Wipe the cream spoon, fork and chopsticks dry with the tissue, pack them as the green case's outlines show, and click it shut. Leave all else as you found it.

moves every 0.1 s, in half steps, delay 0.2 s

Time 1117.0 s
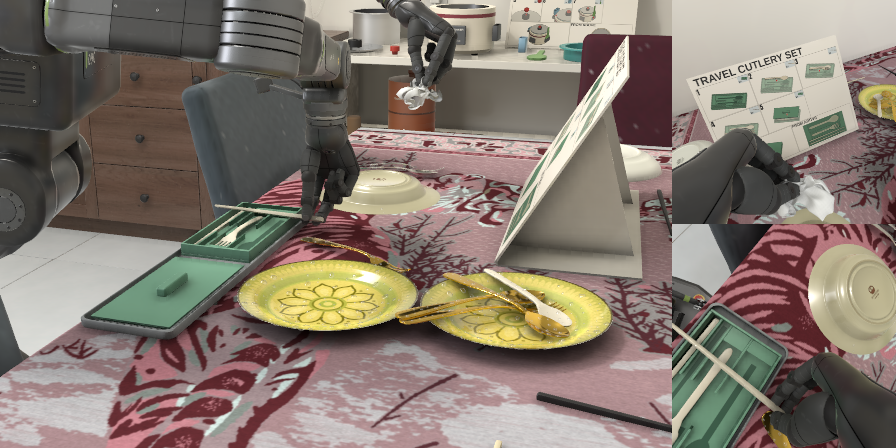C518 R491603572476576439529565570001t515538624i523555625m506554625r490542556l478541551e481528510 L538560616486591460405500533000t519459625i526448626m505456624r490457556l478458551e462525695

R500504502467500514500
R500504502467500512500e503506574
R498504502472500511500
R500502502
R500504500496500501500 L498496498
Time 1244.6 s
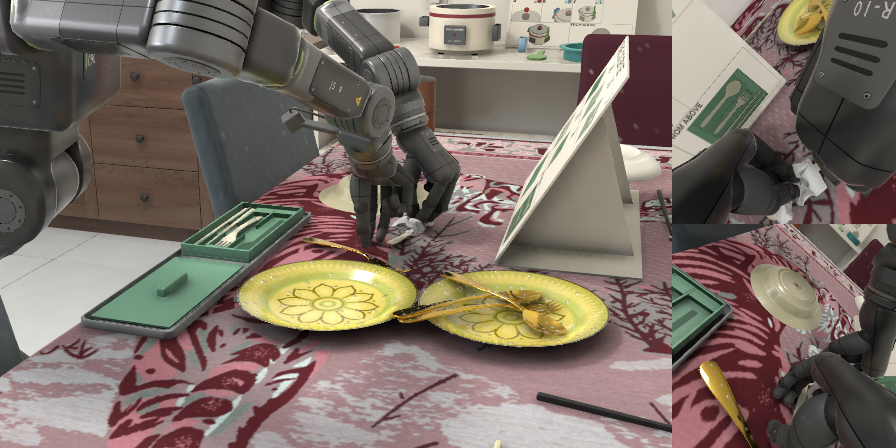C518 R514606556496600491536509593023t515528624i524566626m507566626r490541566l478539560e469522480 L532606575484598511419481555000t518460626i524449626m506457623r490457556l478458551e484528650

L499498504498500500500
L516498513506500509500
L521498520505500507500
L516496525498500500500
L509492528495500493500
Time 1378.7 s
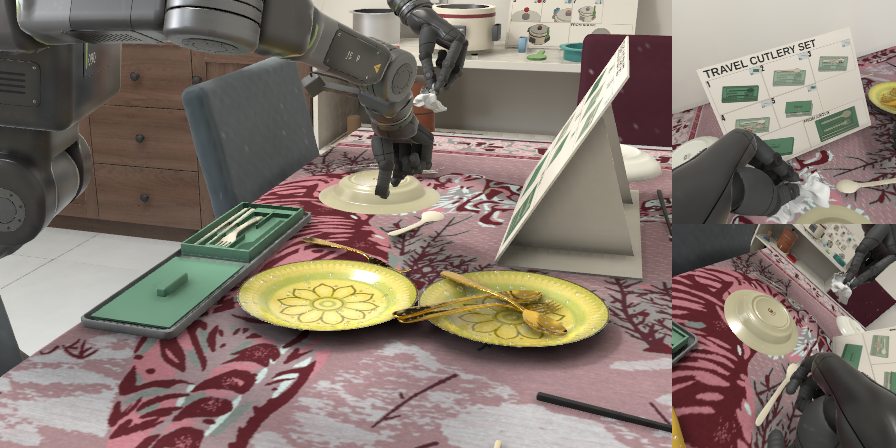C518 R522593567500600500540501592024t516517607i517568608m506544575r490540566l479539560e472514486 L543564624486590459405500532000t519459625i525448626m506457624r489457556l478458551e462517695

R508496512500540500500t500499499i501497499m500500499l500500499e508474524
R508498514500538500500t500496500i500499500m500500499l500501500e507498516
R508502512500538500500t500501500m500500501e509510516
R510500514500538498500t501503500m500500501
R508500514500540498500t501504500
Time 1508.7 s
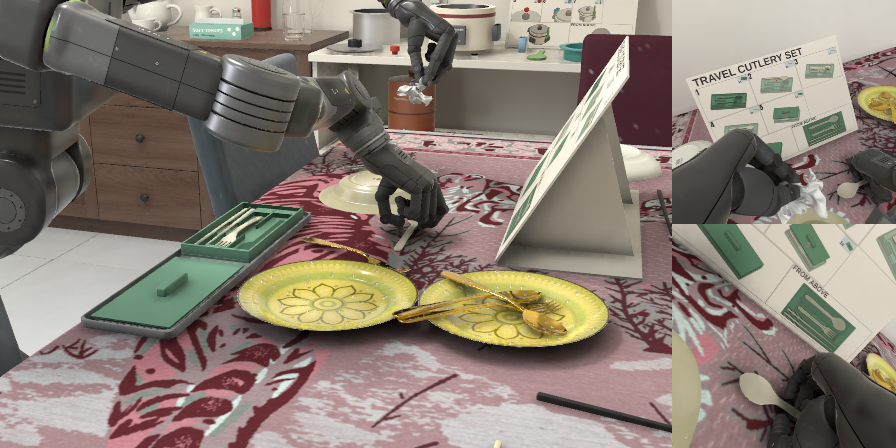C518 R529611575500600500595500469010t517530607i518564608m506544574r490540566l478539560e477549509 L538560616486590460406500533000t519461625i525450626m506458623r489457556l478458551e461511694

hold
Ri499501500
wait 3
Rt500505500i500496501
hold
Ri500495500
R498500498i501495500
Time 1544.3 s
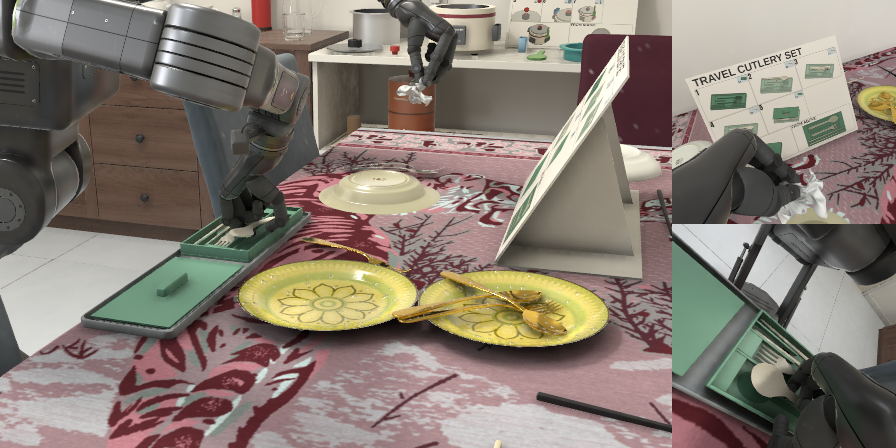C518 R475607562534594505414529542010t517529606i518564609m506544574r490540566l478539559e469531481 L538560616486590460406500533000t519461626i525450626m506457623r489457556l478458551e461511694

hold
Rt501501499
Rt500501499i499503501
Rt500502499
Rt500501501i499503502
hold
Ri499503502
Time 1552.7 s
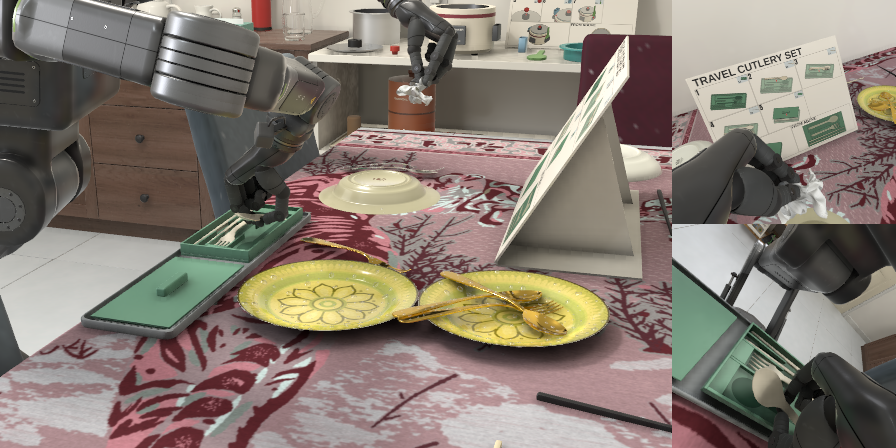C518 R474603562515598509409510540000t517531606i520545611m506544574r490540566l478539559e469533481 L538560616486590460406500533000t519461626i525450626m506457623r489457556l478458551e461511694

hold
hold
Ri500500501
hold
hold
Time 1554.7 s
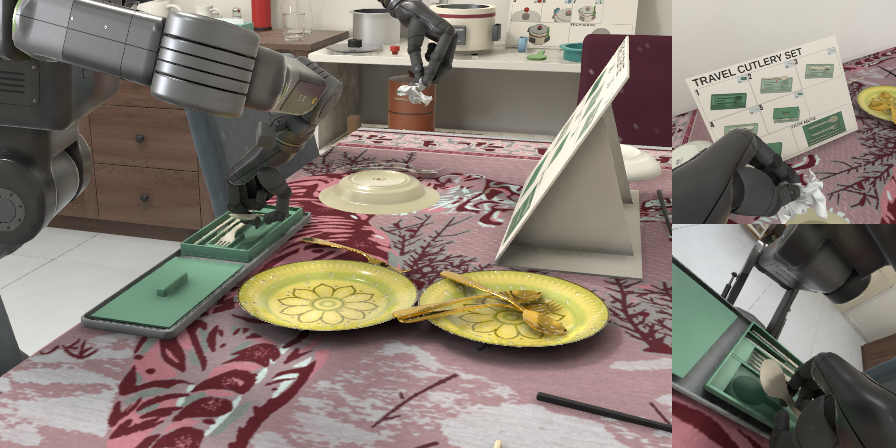C518 R475603562515598509409510540007t517531606i518562609m506544574r490540566l478539559e469533481 L538560616486590460406500533000t519461626i525450626m506457623r489457556l478458551e461511694

R507498495t497485509i498515508
R507498495t497487509i499509508e502494500
R507498495i500507507
R507498497t498497503
R507498497i500502501
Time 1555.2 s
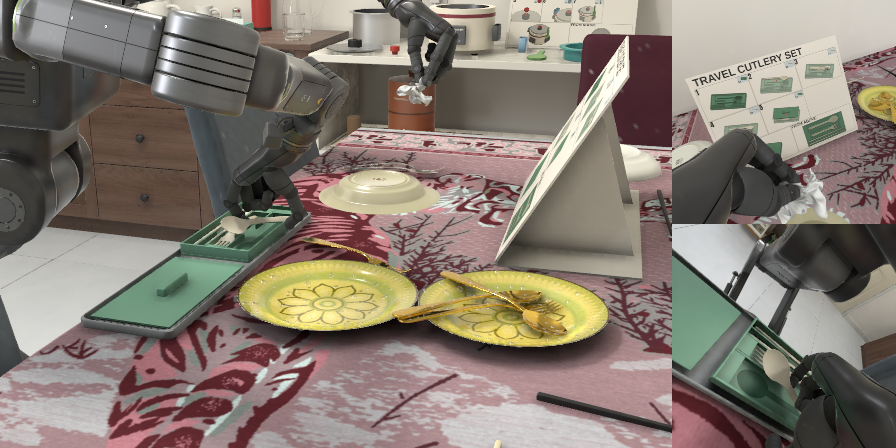C518 R477603561515598509409510540039t514510616i515583617m506544574r490540566l478539559e469532481 L538560616486590460406500533000t519461626i525450626m506457623r489457556l478458551e461511694

R505498497t502500500
R505498497
R507498497
R507498497t500499500
hold
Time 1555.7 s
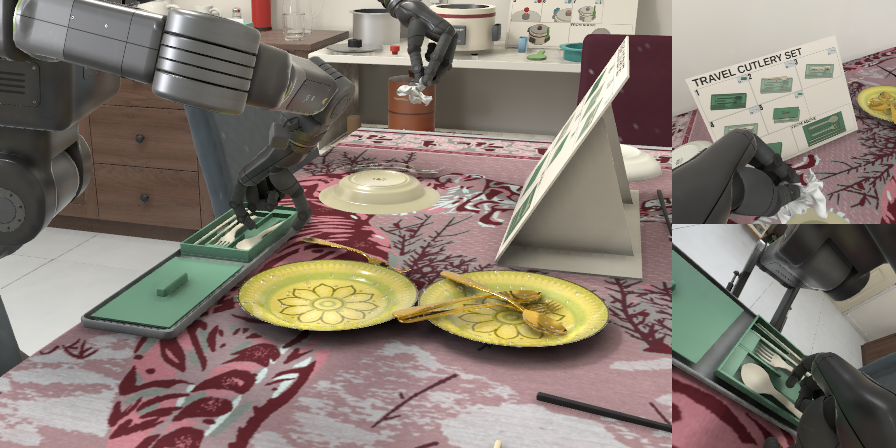C518 R479603560515599509409510540041t515509617i515585618m506544574r490540566l478539559e469532481 L538560616486590460406500533000t519461626i525450626m506457623r489457556l478458551e461511694

hold
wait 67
R499488504492498497500
R502480511485498491500
R510480522485498491500
R517488529491498494500
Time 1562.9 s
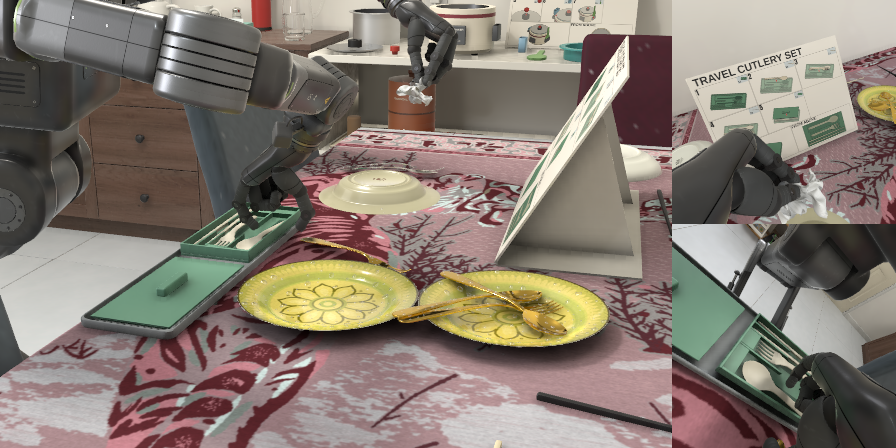C518 R480602560517598506409513539041t515508617i515585618m506544574r490540566l478539559e471530484 L538560616486590460406500533000t519461626i525450626m506457623r489457556l478458551e461511694

R524494535
R528498536498500500500e521498544
R528500536e519500544
R527500533e517502542
R518504526
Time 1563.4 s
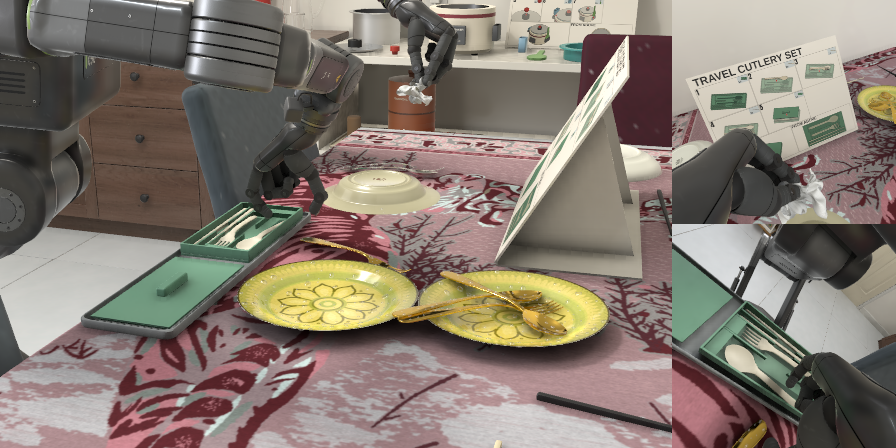C518 R486600569520598499409519537041t515508617i515585618m506544574r490540566l478539559e477528495 L538560616486590460406500533000t519461626i525450626m506457623r489457556l478458551e461511694

R510506514
R503510505
R500512500
R500512500
R498512500
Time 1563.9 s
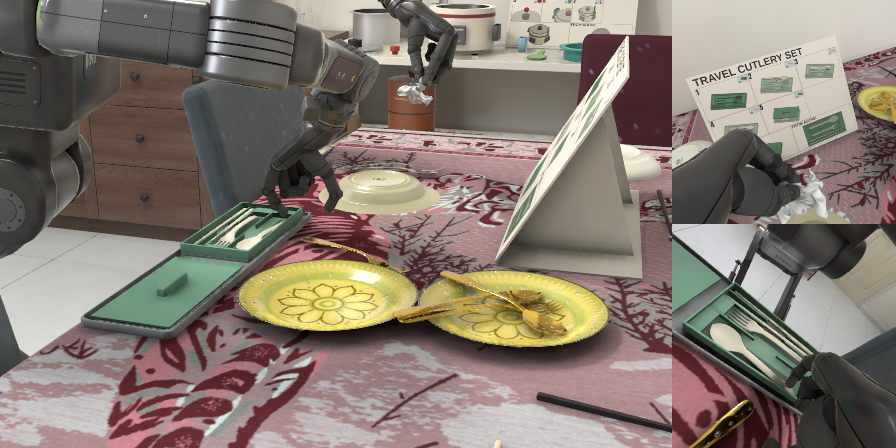C518 R490602573520598499409518537041t515508617i515585618m506544574r490540566l478539559e478530499 L538560616486590460406500533000t519461626i525450626m506457623r489457556l478458551e461511694

R494508499
R492504501
R490502500i500502501
R488502500i500503501
R490502500i499504501
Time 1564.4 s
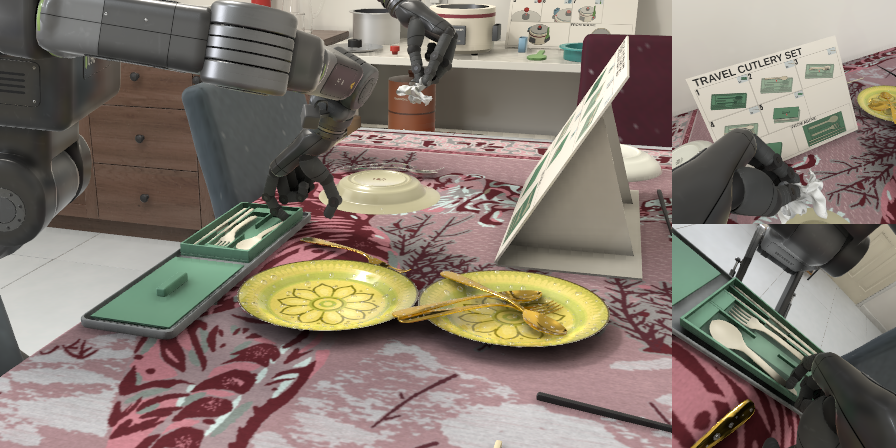C518 R489604574520598500409518537040t515508617i515582617m506544574r490540566l478539559e478531500 L538560616486590459406500533000t519461626i525450626m506457623r489457556l478458551e461511694

R490498500i500503501
R492488501i500501500
R496480497i500499500
R494478489
R487480479
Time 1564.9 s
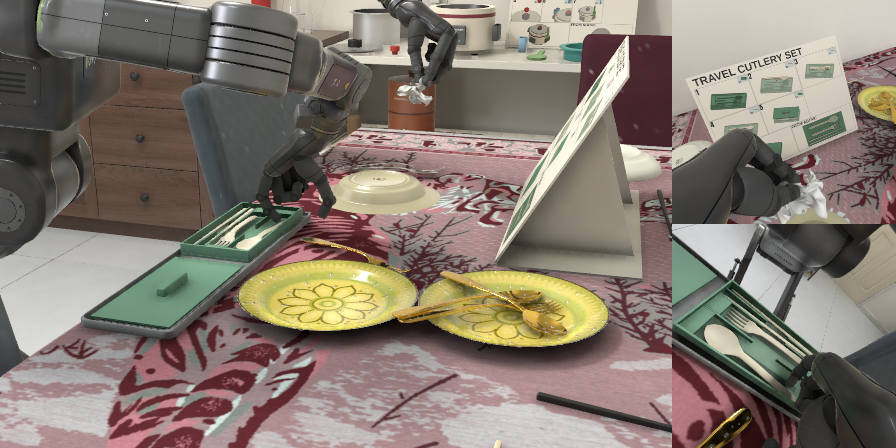C518 R487603575520598499409519537042t515508617i515587618m506544574r490540566l478539559e478531499 L538560616486590460406500533000t519461626i525450626m506457623r489457556l478458551e461511694

R474478461500498502500e487482461
R464476443501498504500e478480443
R459476432501498504500
R458476429499498504500
R457474431499498504500
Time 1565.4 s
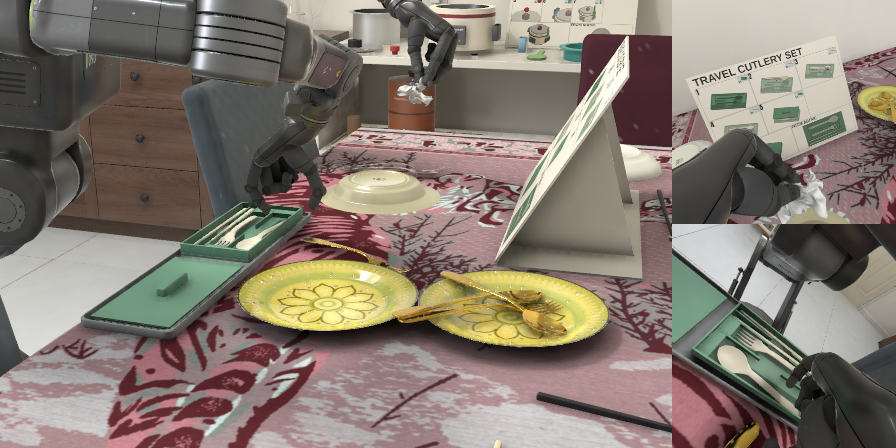C518 R482598565518598500408517536042t515508617i515585618m506544574r490540566l478539559e473527487 L538560616486590459406500533000t519461626i525450626m506457623r489457556l478458551e461512694

R459476434499498504500
R459476434499496504500e456484439
R460478438499496504500e457480446
R474486461e471490466
R490494486500500502500
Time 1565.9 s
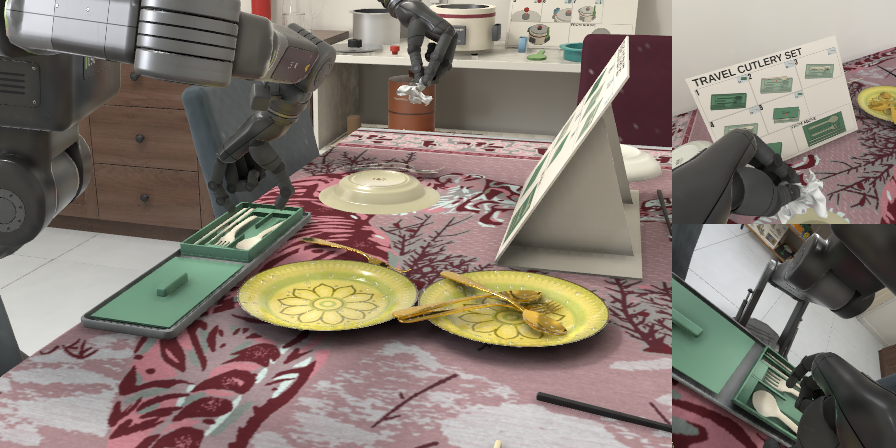C518 R471592548516599501407515533042t515508617i515585618m506544574r490540566l478539559e462523471 L538560616486590460406500533000t519461626i525450626m506457623r489457556l478458551e461512694

hold
hold
hold
hold
hold
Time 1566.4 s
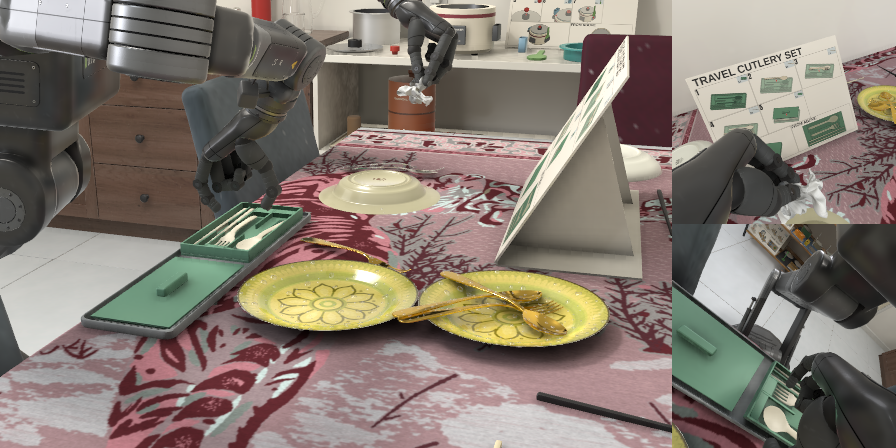C518 R469591544514599501407513533042t515508617i515585618m506544574r490540566l478539559e461523469 L538560616486590460406500533000t519461626i525450626m506457623r489457556l478458551e461511694

hold
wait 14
R516506523500502498500
R534514549
R542518562498502498500
R543516565499502496500e544510561
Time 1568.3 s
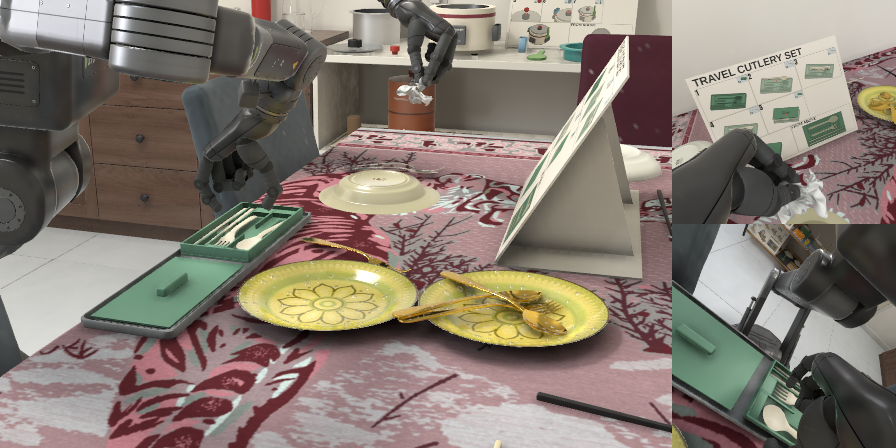C518 R471592547515599501407514534042t515508617i515585618m506544574r490540566l478539559e465524474 L538560616486590460406500533000t519461626i525450626m506457623r489457556l478458551e461511694

R542514560501502494500e538506560
R542516560501502496500e536508561
R542518560501502496500e531512563
R540516558501502496500e528514562
R532514546501502496500e520512548
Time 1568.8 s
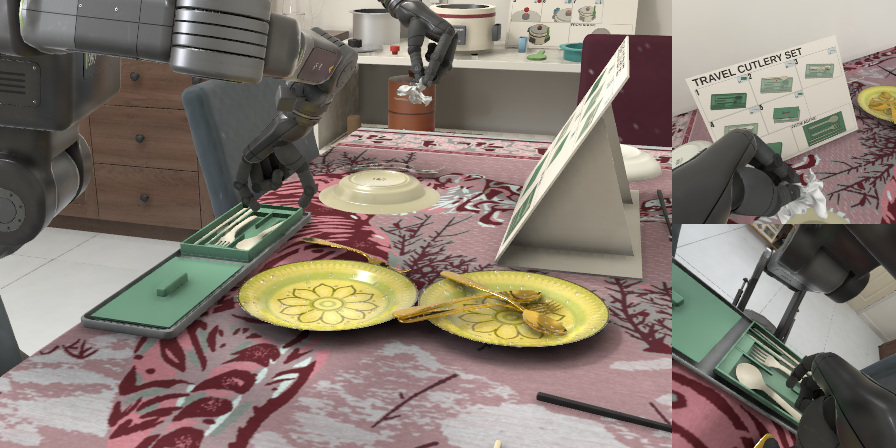C518 R483597564517598499408517535042t515508617i515585618m506544574r490540566l478539559e475527491 L538560616486590460406500533000t519461626i525450626m506457623r489457556l478458551e461511694

R522516534501502496500e514512537
R511520518
R503520505
R500518498
R500512498
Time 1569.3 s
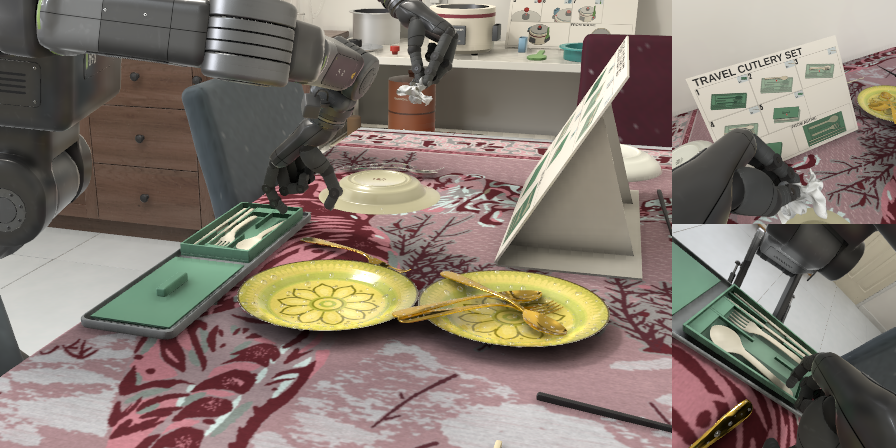C518 R490602574520598499409518537042t515508617i515585618m506544574r490540566l478539559e478530499 L538560616486590460406500533000t519461626i525450626m506457623r489457556l478458551e461511694

R498510500
R498510498
hold
Ri500502501
hold
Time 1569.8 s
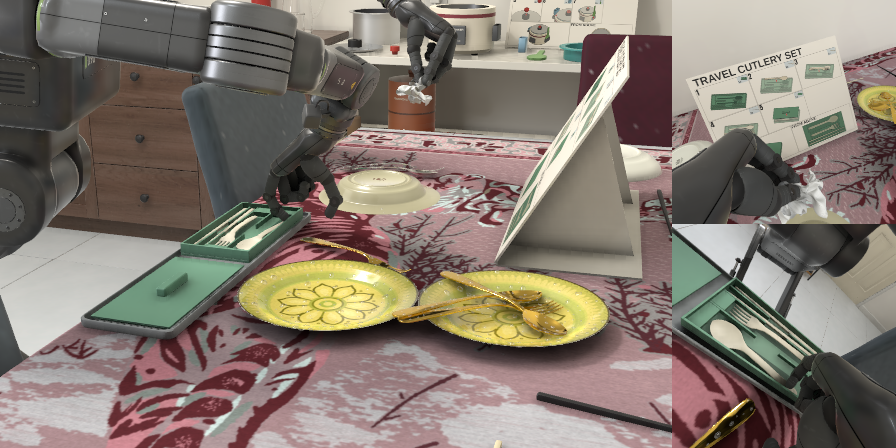C518 R490604574519598500409518537041t515508617i515584617m506544574r490540566l478539559e478532500 L538560616486590459406500533000t519461626i525450626m506457623r489457556l478458551e461512694

hold
Ri500504501
hold
Ri500505501
Ri501506502
hold
Ri501506502
Ri500507501
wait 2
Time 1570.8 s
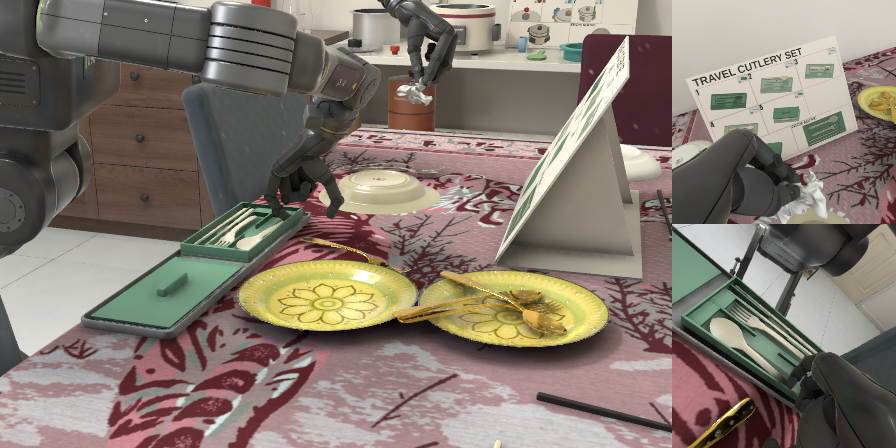C518 R491604574519598500409518537041t515508617i515584618m506544574r490540566l478539559e478532500 L538560616486590460406500533000t519461626i525450626m506457623r489457556l478458551e461512694

Ri500508501
hold
Ri500508501
hold
Ri500509501
hold
hold
hold
Ri500509501
hold
Ri500510501
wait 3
R492508499
R488508500
R488506500
R486506500i499511501
R488506500
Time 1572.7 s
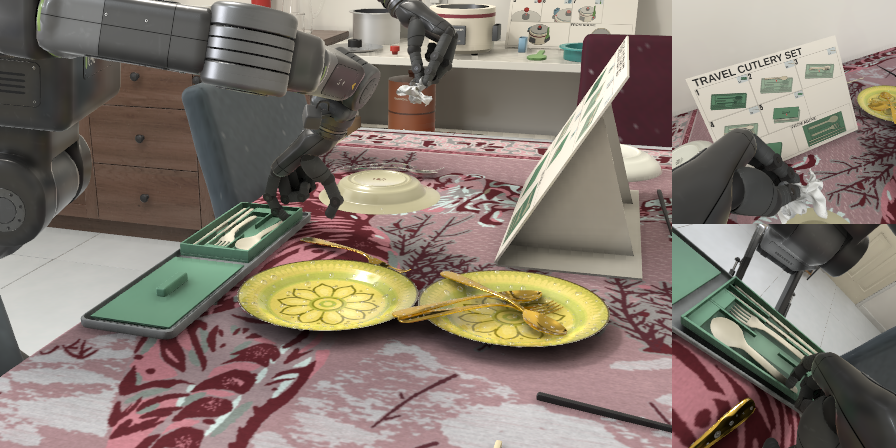C518 R490604574519598500409518537041t515508617i515584618m506544574r490540566l478539559e478532499 L538560616486590460406500533000t519461626i525450626m506457623r489457556l478458551e461511694

R488506500
R486506500
R486506500
R490506500
R492502499i500509500
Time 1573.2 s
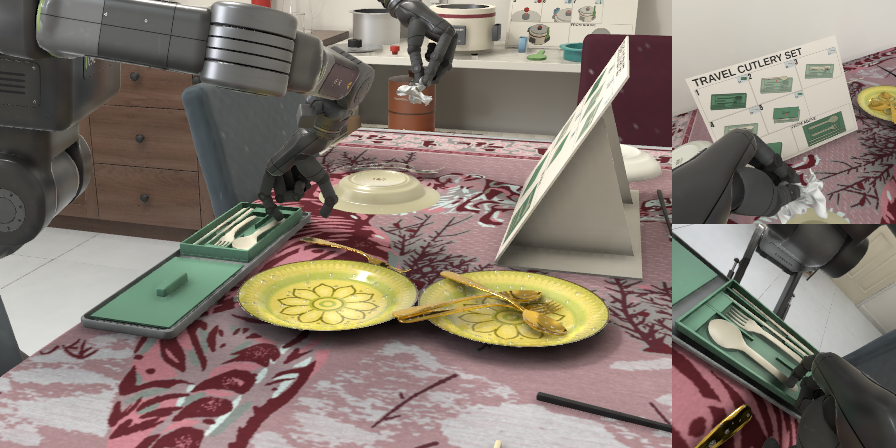C518 R488604575519598500409518537042t515508617i514586618m506544574r490540566l478539559e478532499 L538560616486590460406500533000t519461626i525450626m506457623r489457556l478458551e461511694

R494496499i500507500
R496486497i501499500
R495480493i501497500
R490478486i500493499
R478478464i500495499e488480465
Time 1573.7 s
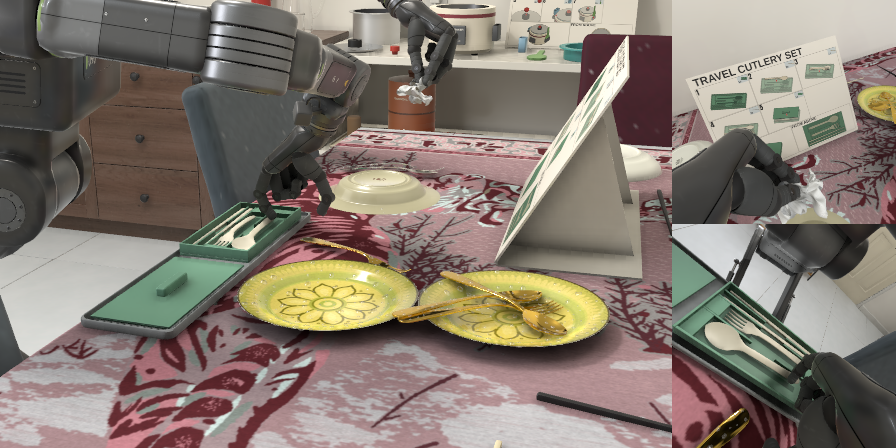C518 R487602574520598499409519537044t515508617i515591619m506544574r490540566l478539559e478531499 L538560616486590459406500533000t519461626i525450626m506457623r489457556l478458551e461511694

R466478441500498502500e478480443
R458478427501498504500i500498500e470484432
R455478425501498504500e464486429
R456478425499498504500e460486430
R456478427499498504500e455486433
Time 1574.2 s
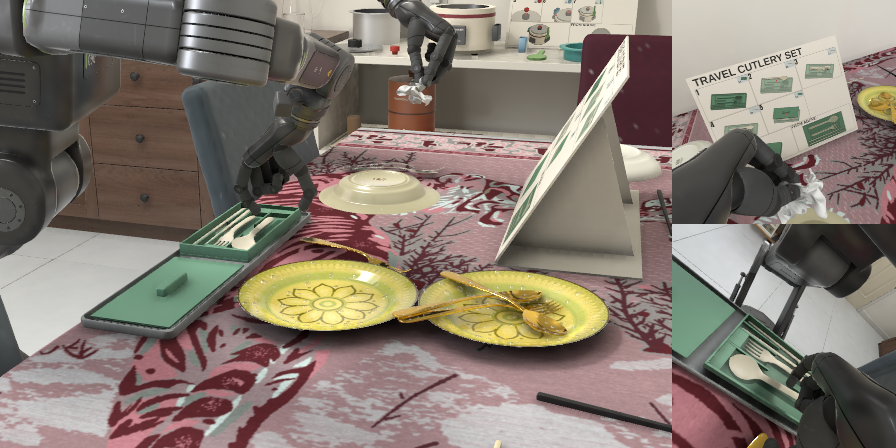C518 R478597560518598500408517536042t515508617i515585618m506544574r490540566l478539559e472526484 L538560616486590460406500533000t519461626i525450626m506457623r489457556l478458551e461512694

R456478427499498504500
R454478427499498504500
R454478427499498504500
R459478432
R473486457500498502500
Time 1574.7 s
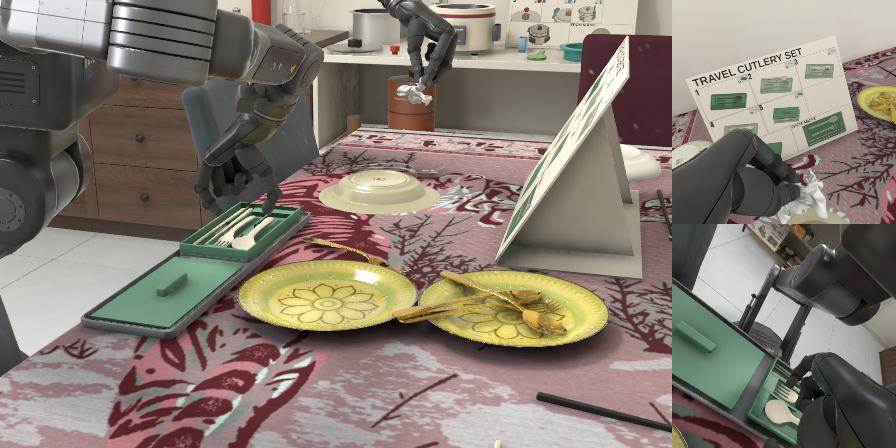C518 R467591541516599501407514534041t515508617i515585618m506544574r490540566l478539559e457523466 L538560616486590460406500533000t519461626i525450626m506457623r489457556l478458551e461511694

hold
hold
hold
R498498500
hold
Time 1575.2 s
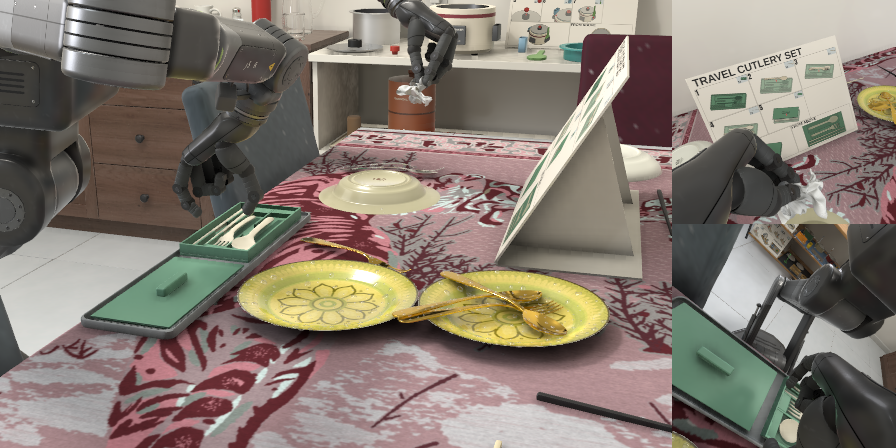C518 R464590536515599501407514533041t515508617i515585618m506544574r490540566l478539559e452523462 L538560616486590460406500533000t519461626i525450626m506457623r489457556l478458551e461511694

hold
hold
hold
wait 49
R512508526498502498500e527496521
R523516553499502496500
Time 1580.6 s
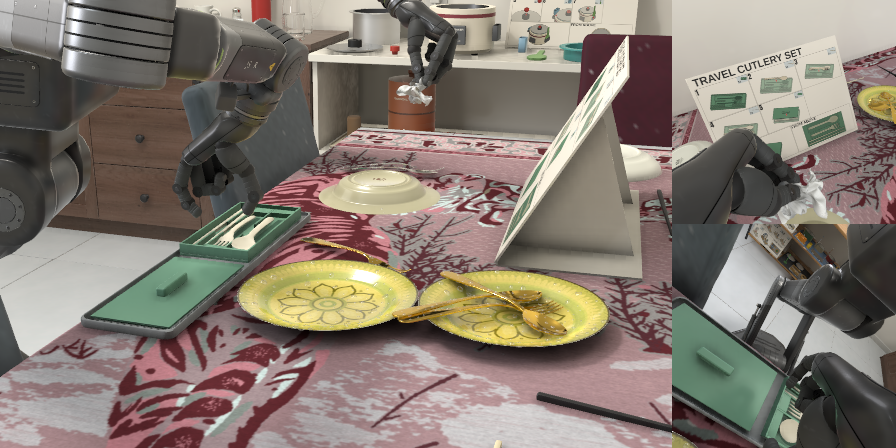C518 R464590535515599501407514533041t515508617i515585618m506544574r490540566l478539559e452523462 L538560616486590460406500533000t519461626i525450626m506457623r489457556l478458551e461511694

R529518566499502494500
R527518566499502492500
R525518565499502492500
R525518565499502492500e546506561
R525520565499504494500
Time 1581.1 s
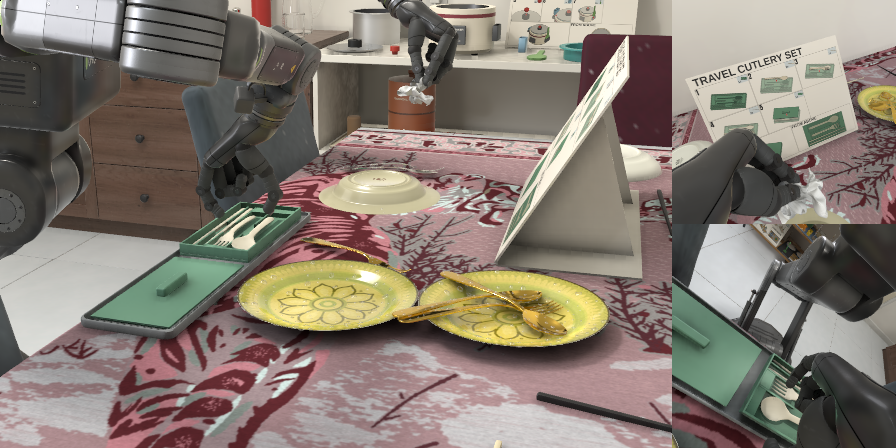C518 R471595551520598499408519535041t515508617i515585618m506544574r490540566l478539559e465524475 L538560616486590460406500533000t519461626i525450626m506457623r489457556l478458551e461512694

R526518561499504494500
R520518548501502494500
R513514531
R504516513
R501518504500500498500
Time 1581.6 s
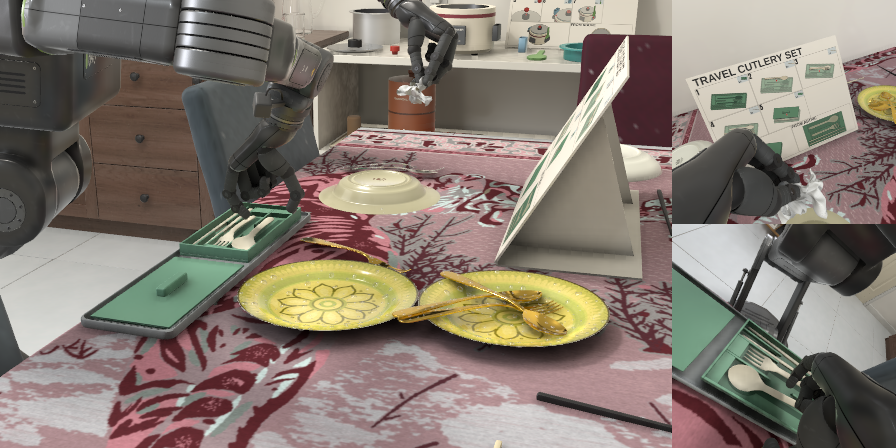C518 R477600565524597498410523537041t515508617i515585618m506544574r490540566l478539559e474527488 L538560616486590460406500533000t519461626i525450626m506457623r489457556l478458551e461512694

R500520500
R498518500
R498510498
R502502498
R505498497
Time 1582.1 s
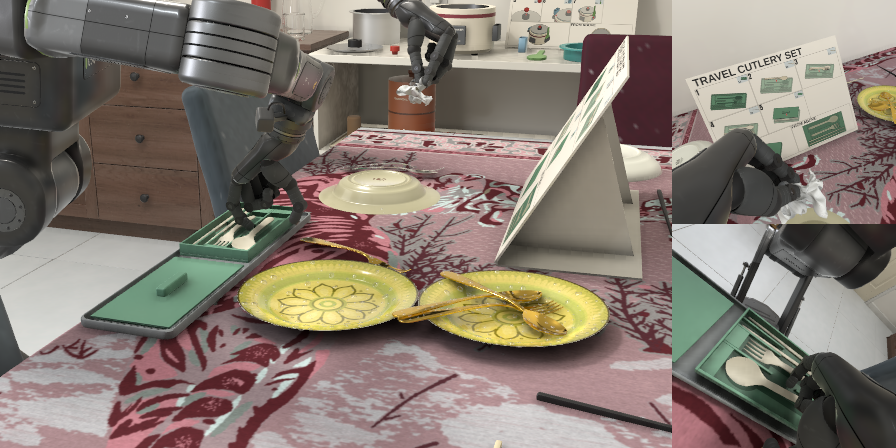C518 R477604566524597498410524537041t515508617i515585618m506544574r490540566l478539559e474530489 L538560616486590460406500533000t519461626i525450626m506457623r489457556l478458551e461512694

R505498497
R503498496
R503498496
R505498497
R505498497
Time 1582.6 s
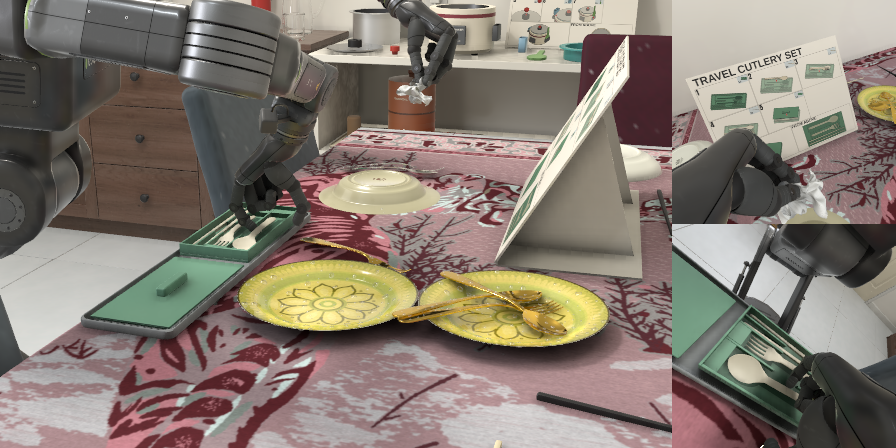C518 R479604565525597498410524537041t515508617i515585618m506544574r490540566l478539559e474530489 L538560616486590460406500533000t519461626i525450626m506457623r489457556l478458551e461512694

R503500496
R503500496e502494502
hold
hold
hold
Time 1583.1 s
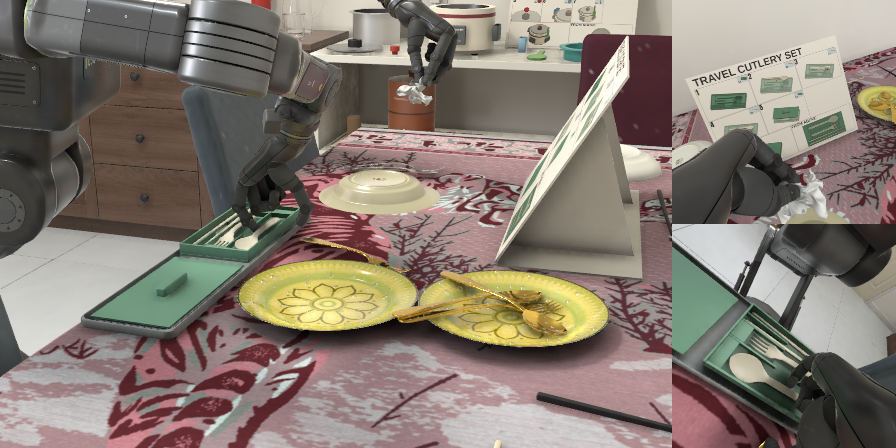C518 R480604565525597498410524537041t515508617i515585618m506544574r490540566l478539559e474529489 L538560616486590460406500533000t519461626i525450626m506457623r489457556l478458551e461512694

hold
hold
Ri501500500
hold
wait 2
Ri500501501
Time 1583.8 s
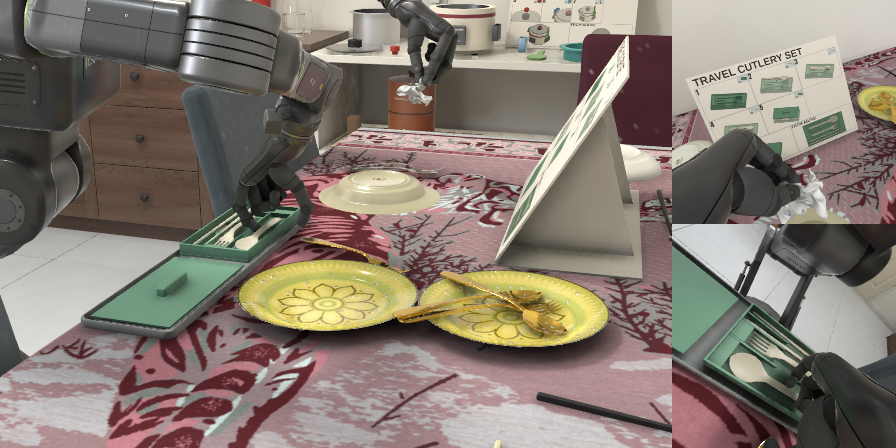C518 R480604565524597498410524537041t515508617i515585618m506544574r490540566l478539559e474529489 L538560616486590460406500533000t519461626i525450626m506457623r489457556l478458551e461512694

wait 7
Ri499501500
hold
Ri499502500
hold
Ri500502500
hold
hold
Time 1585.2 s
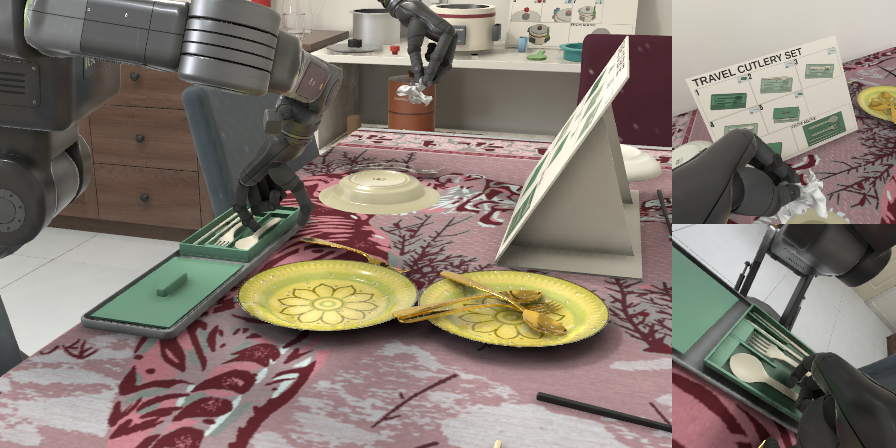C518 R480604564524597498410524536041t515508617i515585618m506544574r490540566l478539559e474529489 L538560616486590460406500533000t519461626i525450626m506457623r489457556l478458551e461512694

hold
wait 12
Ri501502500
hold
hold
hold
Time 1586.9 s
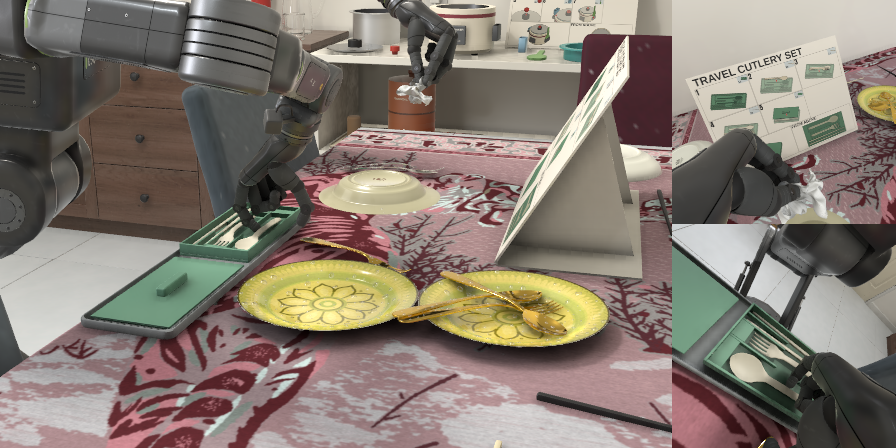C518 R480604565524597498410524537042t515508617i515585618m506544574r490540566l478539559e474529489 L538560616486590460406500533000t519461626i525450626m506457623r489457556l478458551e461512694

hold
Ri500501500
hold
hold
Ri499501501
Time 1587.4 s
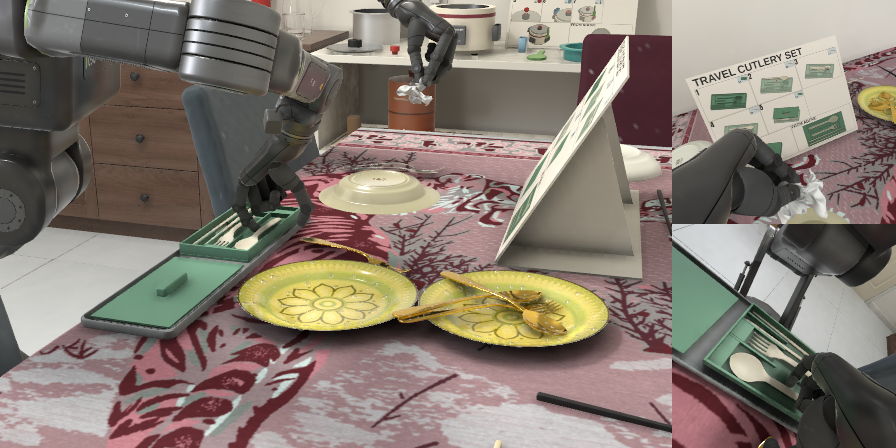C518 R480604565524597498410524537041t515508617i515585618m506544574r490540566l478539559e474529489 L538560616486590460406500533000t519461626i525450626m506457623r489457556l478458551e461512694

hold
hold
hold
hold
hold
hold
hold
Ri500502500
hold
hold
hold
hold
hold
hold
hold
hold
hold
Ri500501500
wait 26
R498494500
R496488501
R496480499
R494476497i500499500
R489476492502500502500
R480476486503498509500
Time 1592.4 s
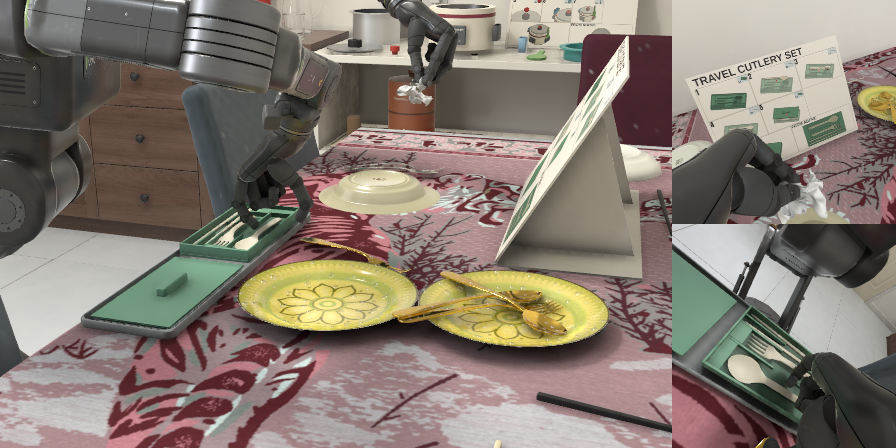C518 R480602565525597498410524537042t515508617i515586618m506544574r490540566l478539559e474528488 L538560616486590460406500533000t519461626i525450626m506457623r489457556l478458551e461512694

R470476474504496513500
R462474465503496517500
R456474462505496519500
R456474464505494517500
R472482477502496511500
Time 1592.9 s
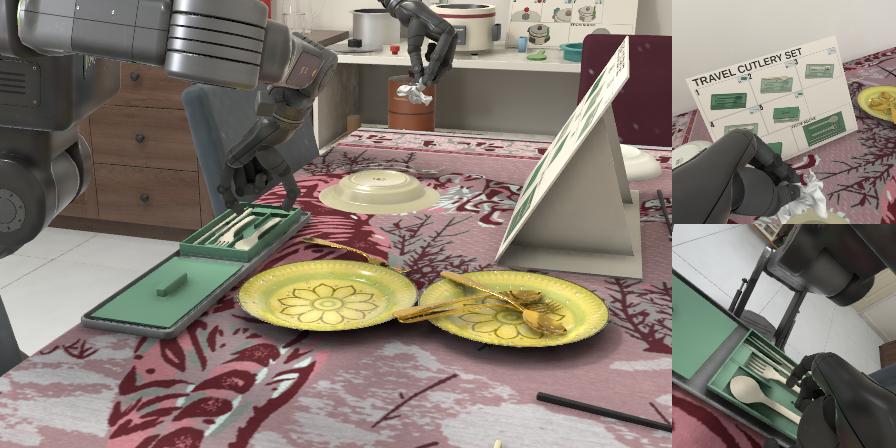C518 R473596559515599501407514535042t515508617i515585618m506544574r490540566l478539559e469527481 L538560616486590459406500533000t519461626i525450626m506457623r489457556l478458551e461512694

hold
R498498500500500502500
R498500500
Re502494502
hold
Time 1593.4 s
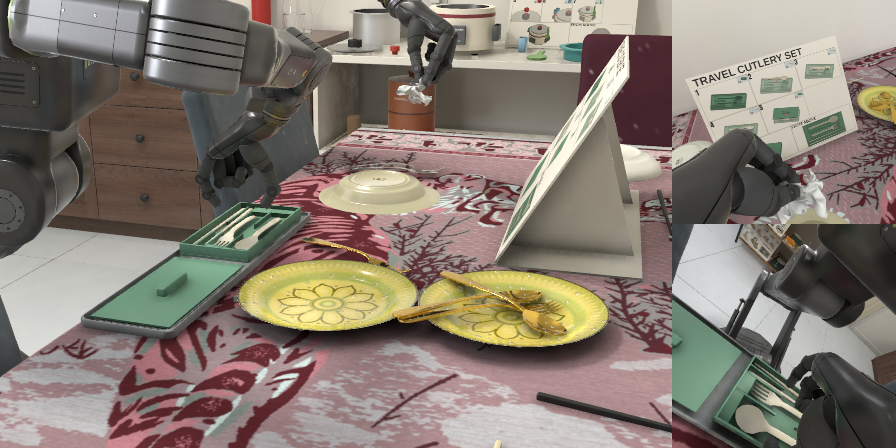C518 R468593555508600503406507533042t515508617i515585618m506544574r490540566l478539559e467527478 L538560616486590460406500533000t519461626i525450626m506457623r489457556l478458551e461512694

hold
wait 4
Ri500501501
Rt501496503i501505504m499500509
Rt501489506i504513507m498511532
Rt497484506i505515505m499540547
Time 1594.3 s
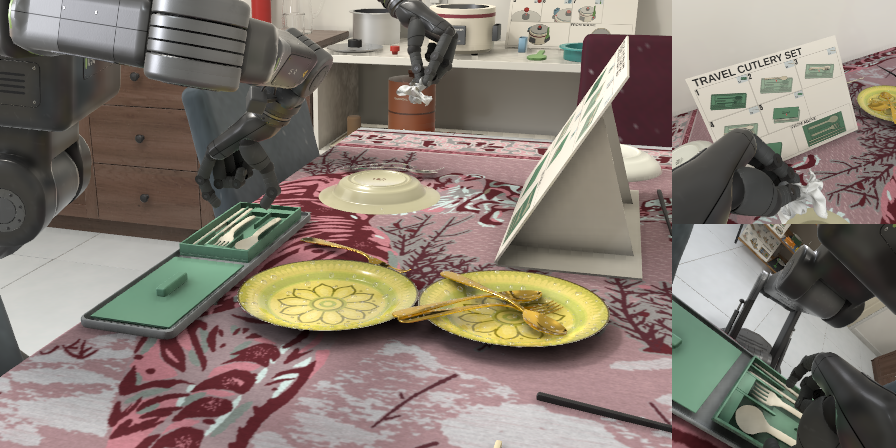C518 R468593555508600503406507533043t515507618i515587620m506544576r490540566l478539559e468526478 L538560616486590460406500533000t519461626i525450626m506457623r489457556l478458551e461512694

Rt497485503i506511503m500553541
Rt500491500i505504500m502550519
Rt502496499i504504499m502529503
Ri502503499m501513499
hold
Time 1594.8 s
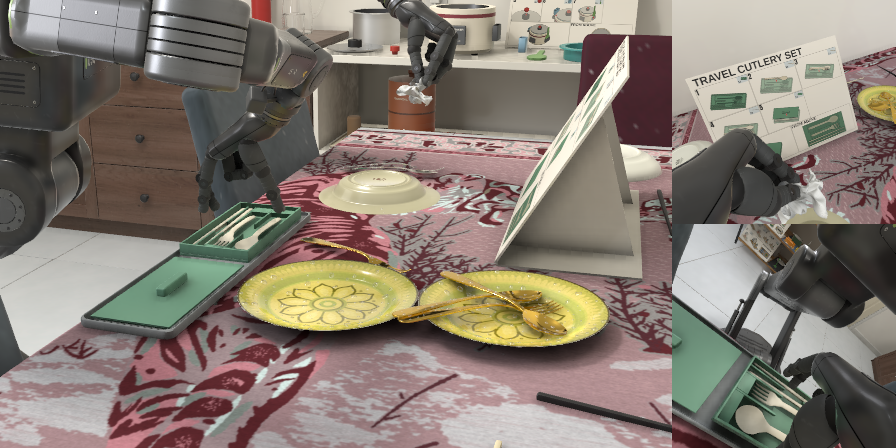C518 R468593555508600503406507533096t514489623i523603625m506601626r490540566l478539559e468526478 L538560616486590460406500533000t519461626i525450626m506457623r489457556l478458551e461512694

Rt500499500
Rt500503501i500497501m500499500
R492496486t500513502i500488502m500493500
R484494467502500502500t500517501i500484501m500488500
R478492453t500514501i500487501m500488500
R476490451502500502500t500511500i500490500m500488500
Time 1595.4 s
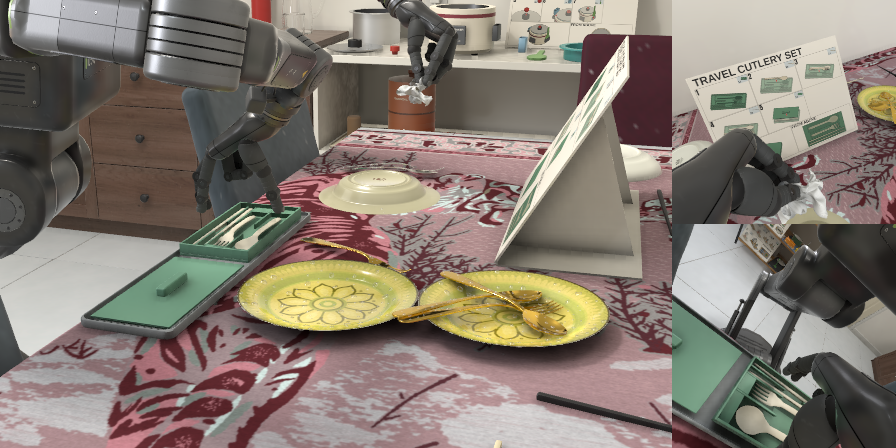C518 R467593553508600503406506533090t515495624i524598626m506602625r490540566l478539559e465526475 L538560616486590459406500533000t519461626i525450626m506457623r489457556l478458551e461512694

R478490453t500512500i500489500m500488500
R478492453499500504500t500513500i500490500m500488500
R478492453499500504500t500512500i500490500m500488500e464490465
R478492453501498504500t500510500i500489500m500488500
R478492453t500502500i500494500m500493500
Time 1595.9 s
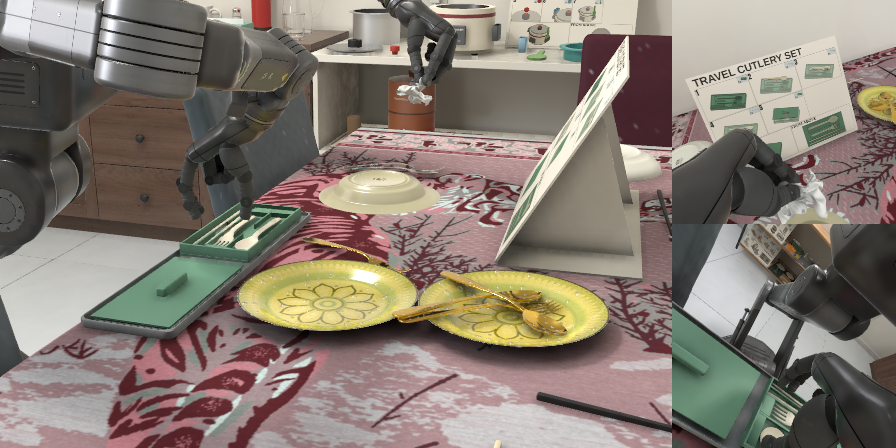C518 R461591541505600504406504533051t515516625i524580626m506582625r490540566l478539559e455525464 L538560616486590460406500533000t519461626i525450626m506457623r489457556l478458551e461512694

R478492453500500502500t500502500i500495500m500495500
R478492453500500502500t500501499i500497499
R479492456499500504500t500499500i500498500m500499500
R481496458t500501500i500499500m500499500
R482502462500498502500t500505499i500497499m500497499r500500499l501500499
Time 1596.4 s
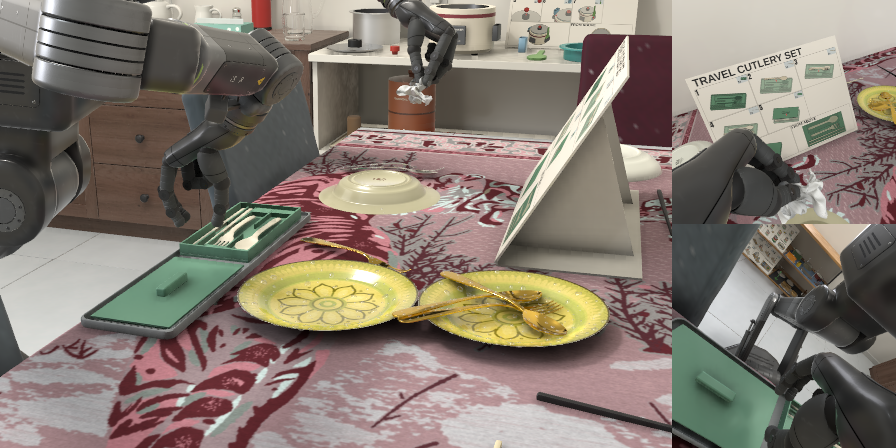C518 R455589529503600505405501532034t515522624i524570625m506572625r490540566l478539559e443524455 L538560616486590460406500533000t519461626i525450626m506457623r489457556l478458551e461512694

R484508467t500501500i500500499m500499500r500500501l501500500
R485510469500500502500t500501500i500501500m500499500
R487514473r500500501
R490518476
R492522478
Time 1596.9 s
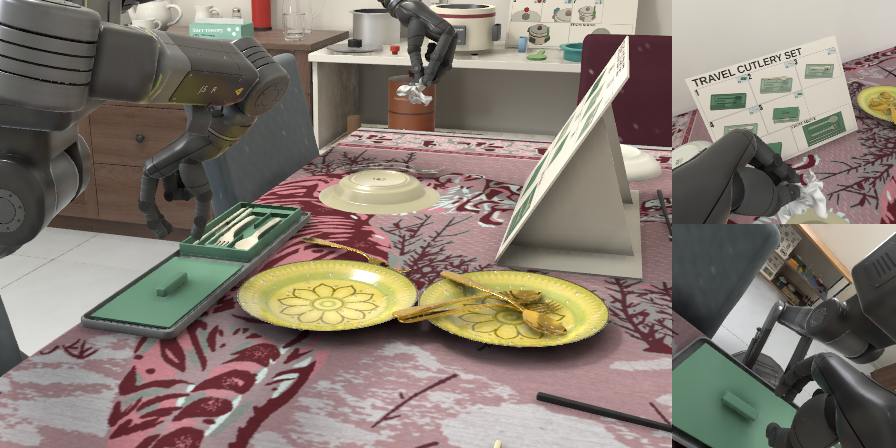C518 R451591519501600505405500532032t515523624i524570625m506570625r490540566l479539559e435525451 L538560616486590460406500533000t519461626i525450626m506457623r489457556l478458551e461512694

R491522480
R492516486
hold
hold
hold
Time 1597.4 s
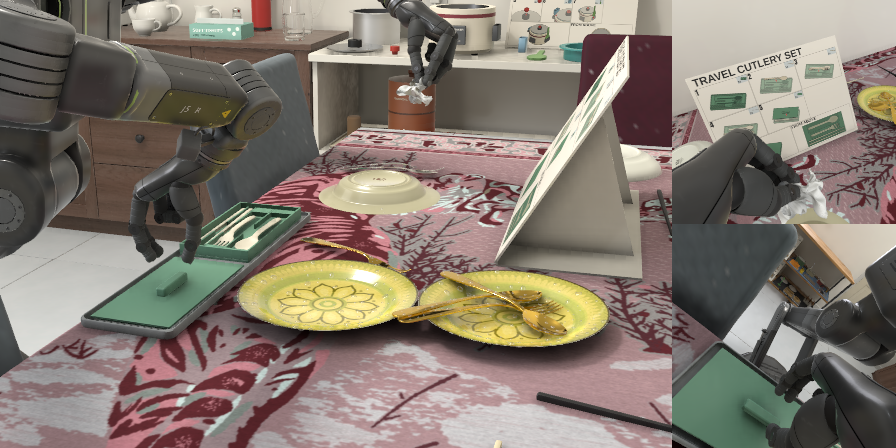C518 R450596514501600505405499532032t515523624i524570625m506570625r490540566l479539559e431527449 L538560616486590460406500533000t519461626i525450626m506457623r489457556l478458551e461512694

hold
hold
hold
R499498504
hold
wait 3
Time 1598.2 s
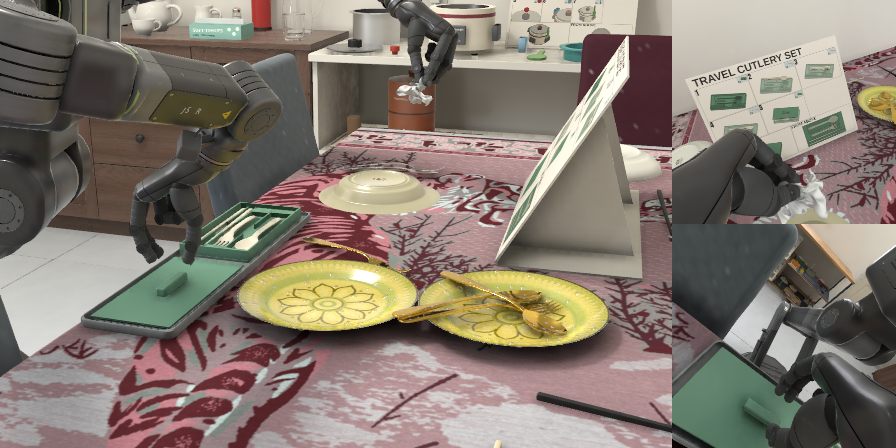C518 R450596515501600505405499532032t515523624i524570625m506570625r490540566l479539559e431527449 L538560616486590460406500533000t519461626i525450626m506457623r489457556l478458551e461512694

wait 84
R498510500e504496501
R498522498
R498526498
R498524500
R498518500
R498514500
